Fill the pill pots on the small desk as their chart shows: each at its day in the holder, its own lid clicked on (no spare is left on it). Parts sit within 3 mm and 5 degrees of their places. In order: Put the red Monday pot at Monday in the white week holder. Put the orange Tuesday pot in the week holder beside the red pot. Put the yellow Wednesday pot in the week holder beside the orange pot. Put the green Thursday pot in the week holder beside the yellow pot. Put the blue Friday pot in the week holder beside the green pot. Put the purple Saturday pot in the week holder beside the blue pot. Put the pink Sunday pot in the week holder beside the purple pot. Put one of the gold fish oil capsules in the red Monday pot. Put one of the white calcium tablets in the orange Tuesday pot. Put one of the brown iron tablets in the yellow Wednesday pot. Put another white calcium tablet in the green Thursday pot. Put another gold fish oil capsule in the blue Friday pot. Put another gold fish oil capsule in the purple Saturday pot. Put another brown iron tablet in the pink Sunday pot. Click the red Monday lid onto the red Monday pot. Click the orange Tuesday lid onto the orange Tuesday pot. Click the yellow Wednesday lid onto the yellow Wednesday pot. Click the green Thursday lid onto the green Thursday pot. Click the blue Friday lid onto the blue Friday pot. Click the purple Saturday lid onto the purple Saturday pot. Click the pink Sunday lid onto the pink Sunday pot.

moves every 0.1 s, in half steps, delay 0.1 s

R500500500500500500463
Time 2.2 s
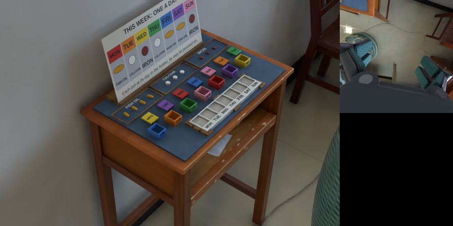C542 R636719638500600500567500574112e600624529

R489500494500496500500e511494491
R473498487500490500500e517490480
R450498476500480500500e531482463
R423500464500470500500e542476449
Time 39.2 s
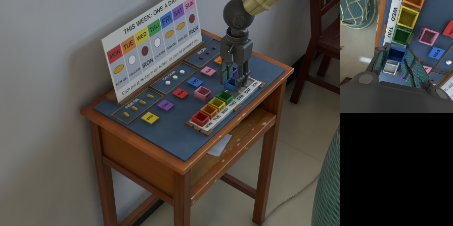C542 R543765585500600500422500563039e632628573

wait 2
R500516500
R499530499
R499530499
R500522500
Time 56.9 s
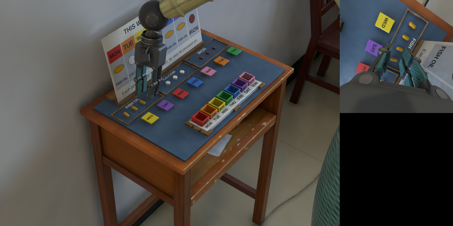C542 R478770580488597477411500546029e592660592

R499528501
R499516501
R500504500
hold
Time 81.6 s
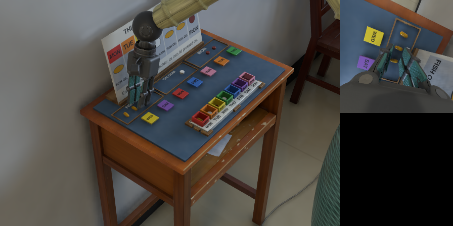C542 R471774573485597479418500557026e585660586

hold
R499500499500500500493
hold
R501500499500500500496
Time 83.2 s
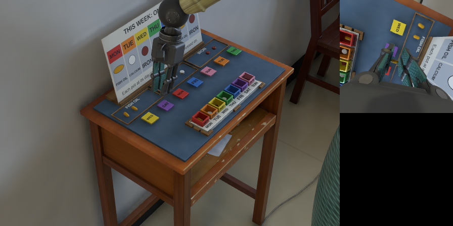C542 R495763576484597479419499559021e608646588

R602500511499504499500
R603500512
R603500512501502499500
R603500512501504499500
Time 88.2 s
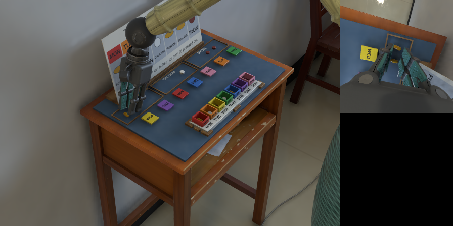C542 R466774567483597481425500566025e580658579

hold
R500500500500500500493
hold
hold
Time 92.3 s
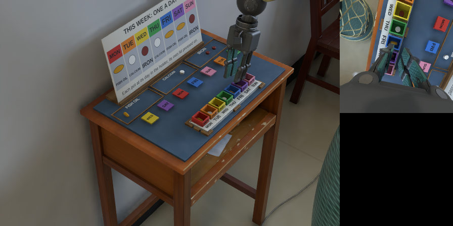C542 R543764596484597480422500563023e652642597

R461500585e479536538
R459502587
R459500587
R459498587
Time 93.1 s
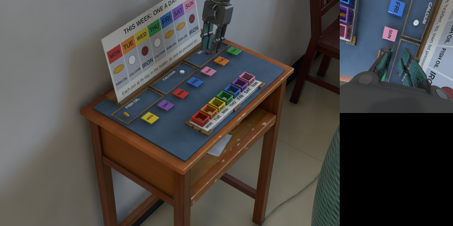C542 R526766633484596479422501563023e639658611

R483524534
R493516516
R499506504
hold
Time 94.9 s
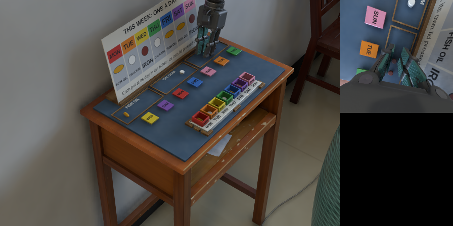C542 R524775638484597480422500563012e634663614

hold
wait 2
R499486499
R500470497
R506458491
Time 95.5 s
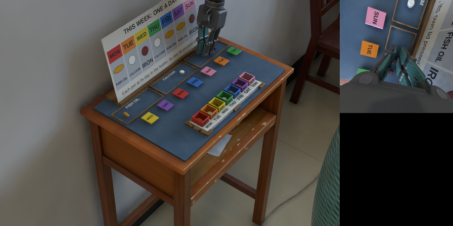C542 R524772638484597480423500563012e635662613

R514458480
R528464457
R542470438
R549480428
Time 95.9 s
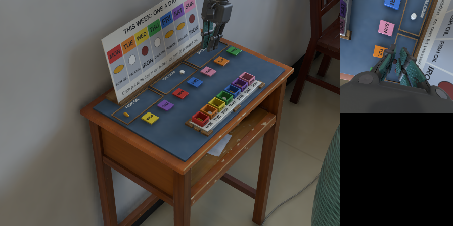C542 R530764630483597480423499563012e643654609

R552490425
R552500425
R552500425e548476480
R553498423
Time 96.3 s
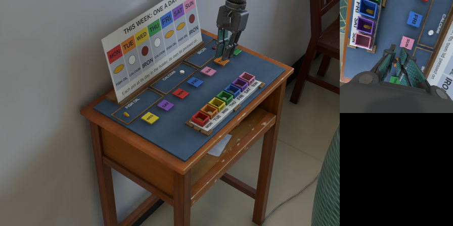C542 R541763613483597480423499563012e653648603

R552500428
R545510435
R536518446
R522518466
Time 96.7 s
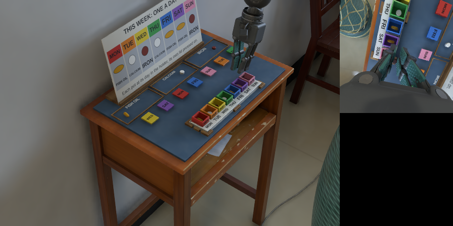C542 R551765599483597480423499563012e661643598

R511514483
R504508493
R501504499
hold
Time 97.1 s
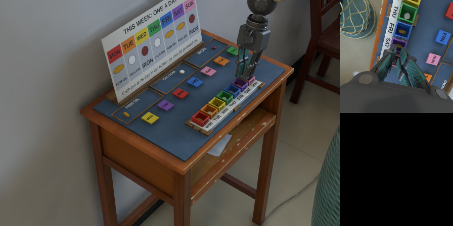C542 R553767597484597480422500563012e661643598

hold
hold
R499500499500500500510
hold
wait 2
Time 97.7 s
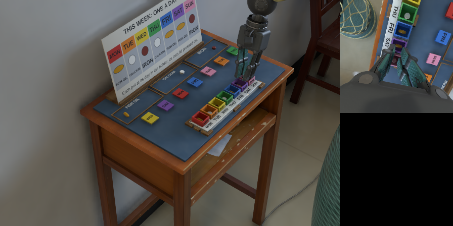C542 R553767597484597480422500563023e661643598

R500496500
R500488500
R491486497501500499527
R477490494503500497500
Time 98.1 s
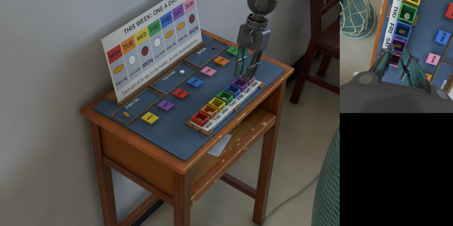C542 R553766597484597480422500563023e661642597

R453494490504500496500
R431498485508500494500
R416498482510500493500
R411498479511500491500
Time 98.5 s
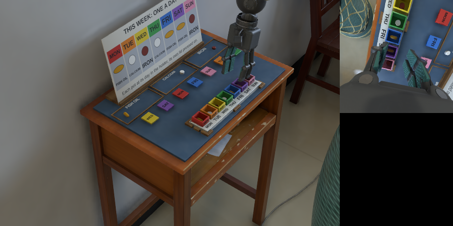C542 R541765595488598484422500563050e643639593

R412498481510500493500
R412500481510502493500
R414500482510502493500
R412500481510500493500
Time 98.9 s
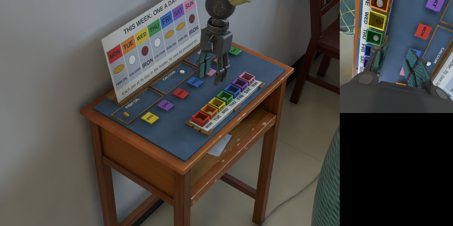C542 R522765591494599492423501564050e620637584

R419506482511500494500
R429514486510500496500
R448516488507500496500
R470514493
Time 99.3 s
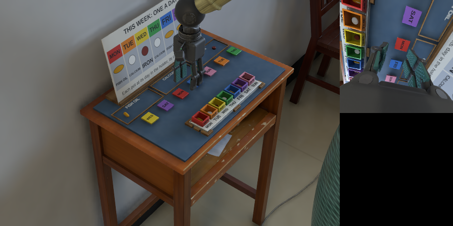C542 R505766587499600499423500564050e603640576

R489508497503500500500
hold
R500500500
hold
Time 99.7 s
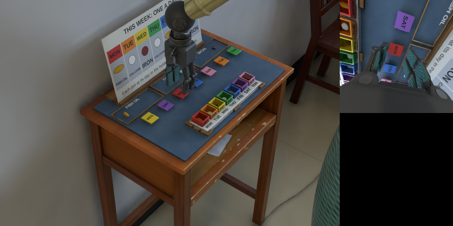C542 R503768587500600500423500564050e600641575

hold
hold
R501522499
R504542499500498500500
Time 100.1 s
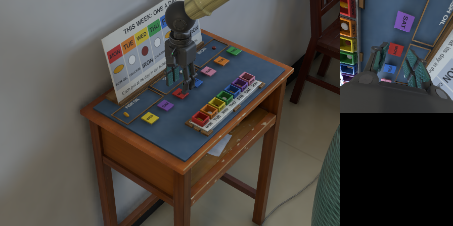C542 R503768587500600500423499564050e600641575

R503538500
R500518500
R501504499
hold
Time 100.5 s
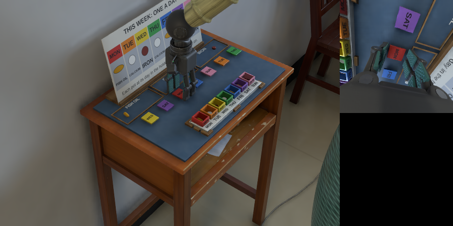C542 R503775587500600500422500563050e598643576

R500500500500500500481
hold
hold
hold
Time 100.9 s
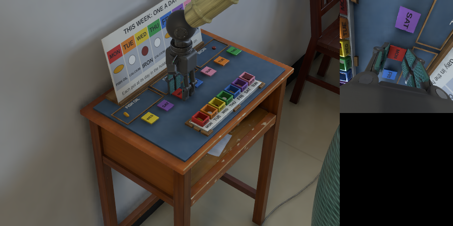C542 R503775587500600500422500563039e598643576

hold
hold
R500480500
R500462497
R504454484
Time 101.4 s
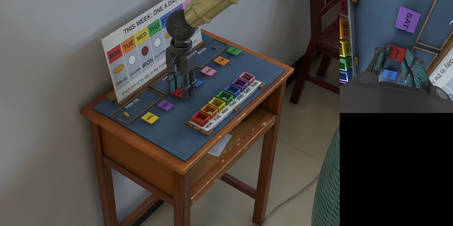C542 R503773587500600500422500563039e600641576

R508460469
R514468443
R521478419
R523486405
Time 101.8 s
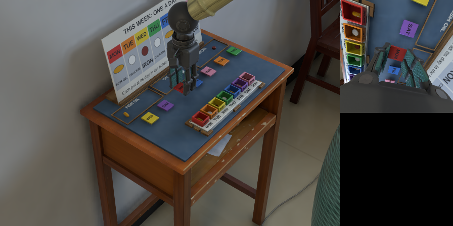C542 R506765578499600500422499563039e603635568

R523494405
R522500412
R519502421
R515504436
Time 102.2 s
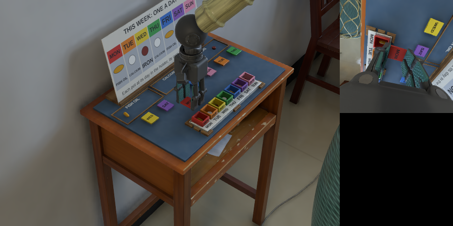C542 R511764558500600501422499563039e604630557

R512506453
R507506473
R503502486
R500500494
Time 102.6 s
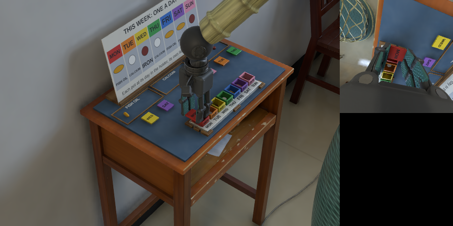C542 R513765549500600500422500563039e604628554

R500500497
hold
hold
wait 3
R509502511
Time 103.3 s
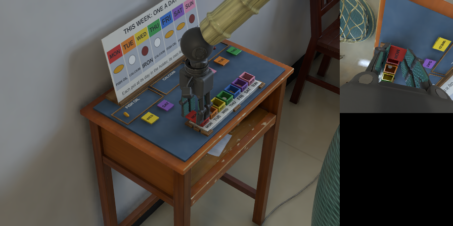C542 R513765548500600500422500563039e604628554

R519504521
R523506525
R519508521
R510510513
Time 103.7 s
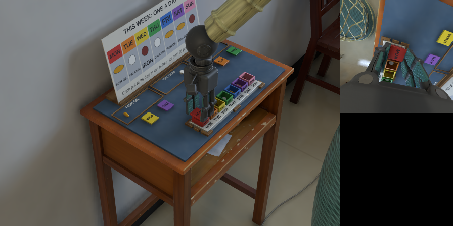C542 R517766553500600500422500563039e607628557

R504512504
R501514501
R500514500
R499516499
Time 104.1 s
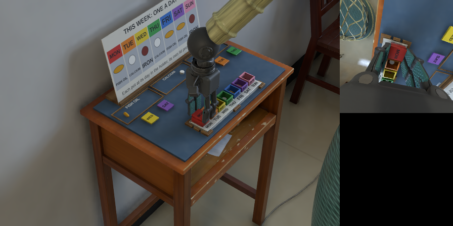C542 R517769554500600500422500563039e605629557

R500520500
R500522500
hold
R500512500
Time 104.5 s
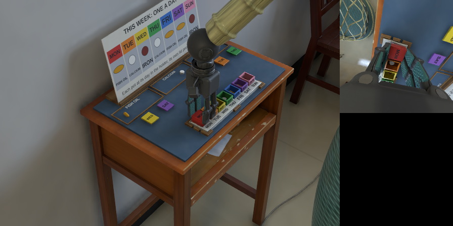C542 R517769554500600500422500563039e605629558

R500502500
R500500500
hold
hold
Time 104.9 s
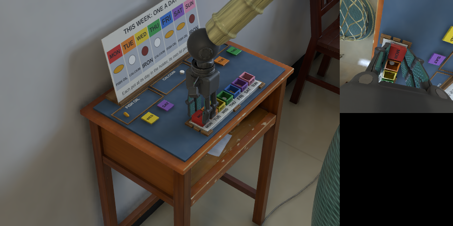C542 R517769554500600500422500563039e605629557

R500500500500500500510
hold
hold
hold
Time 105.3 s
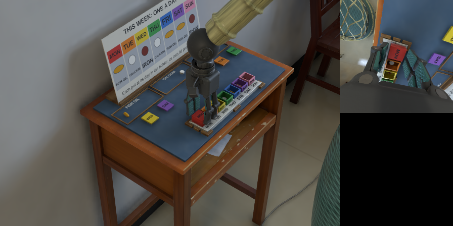C542 R517769554500600500422500563049e605629557

R499492499
R499482499
R501478507
R506482523
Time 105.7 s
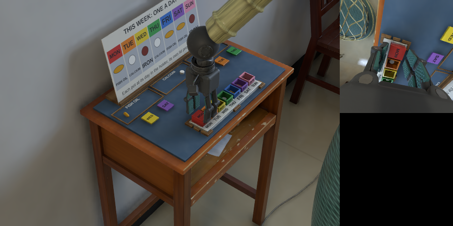C542 R518766554500600500422500563049e607628557

R513490547
R520494573
R525496592
R525498595
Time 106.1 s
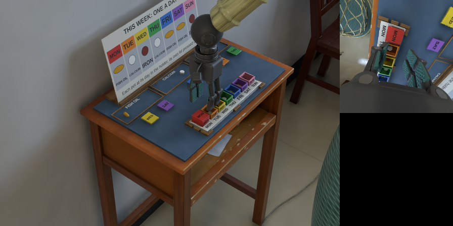C542 R521764569500600500422500563049e614629566

R526500593
R526500593
R525500595
R525500595
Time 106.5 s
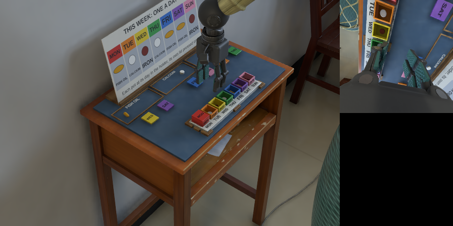C542 R527764589500600500422500563049e621633577

R525500595
R526500593e533522546
R526500593
R525500595500502500500
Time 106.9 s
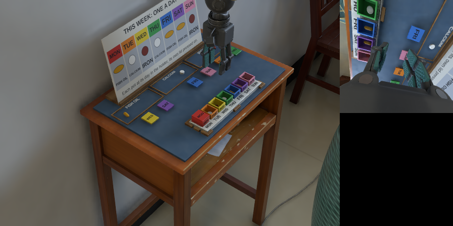C542 R533765610500600500422500563049e629638587

R522504586
R520514576
R516518555
R509514531
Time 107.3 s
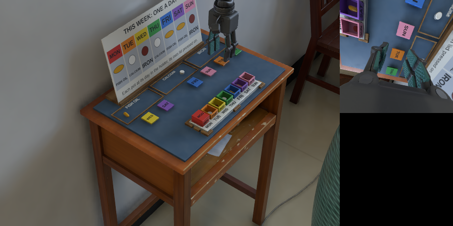C542 R537767627500600499423500564049e632643595

R503508511
hold
hold
hold
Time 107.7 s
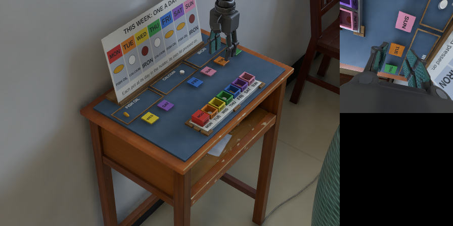C542 R537768628500600500423500564049e632643596

hold
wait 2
R500520500
R500540500500498500500
R500538500
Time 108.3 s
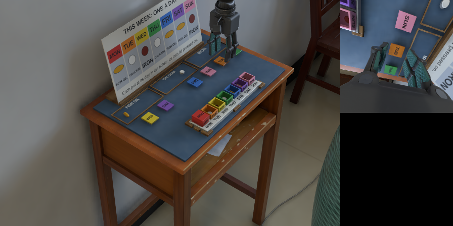C542 R537772629500600500422500563049e630645597

R501520499
hold
hold
R500500500501500499482
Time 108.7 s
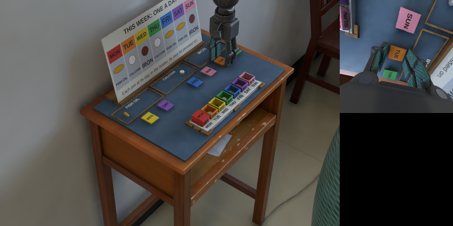C542 R538775628500600500422500563049e630646597

hold
R499498499500500500500
hold
hold
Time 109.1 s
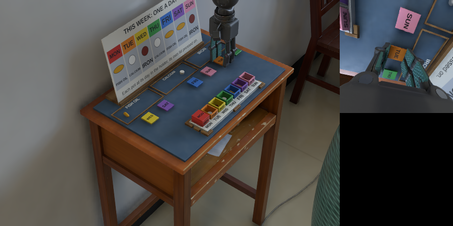C542 R537775628500600500422500563039e629645597

hold
hold
R500480500
R500462497
R497454483
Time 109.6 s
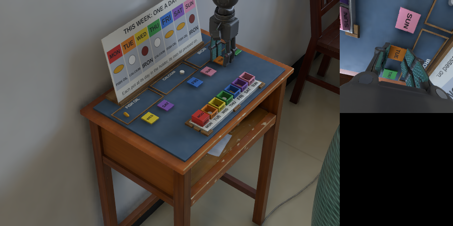C542 R537772629500600500422500563039e631644596

R491460466
R483470441
R477478415
R475488403
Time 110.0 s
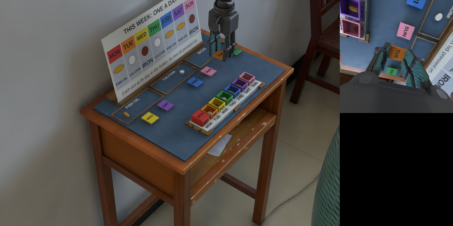C542 R535765619500600500422500563039e630638589

R475494400
R475500400e476480462
R474500401
R474500401
